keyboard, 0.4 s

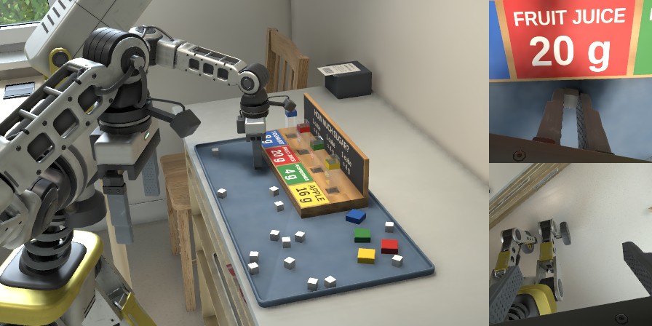R -164 447 777, 0 100 0, -16 0 -99, 110. L -10 744 1509, 0 100 0, -3 0 -100, 15. Base. Camera 1624, -3 45 89, 100 6 0

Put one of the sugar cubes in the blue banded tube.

L> d3 r17 w4 x4
